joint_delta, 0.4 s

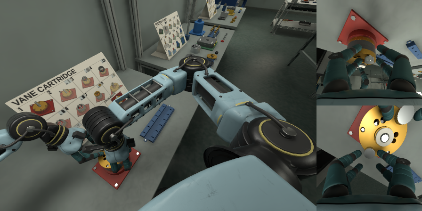R joints 83 27 -90 126 -97 91 -55, 307 -31 115, 0 0 -100, 90 -43 0, 33, tips 18 -24 131, 19 25 131, -19 25 131, -19 -24 131. L joints 76 41 -86 106 -79 71 35, 401 38 105, -21 -42 -88, 90 -44 0, 32, tips 19 24 131, 19 -24 131, -19 -25 131, -19 25 131. Torso joints 678. Base. Camera 117 -45 575, 53 -38 -76, -58 -81 0

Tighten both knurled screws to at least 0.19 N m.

R500499500498500500499487t500507500i500492500m500494500r500508500 L500500500500500500500487t500493500i500508500m500508500r500492500 B500500500
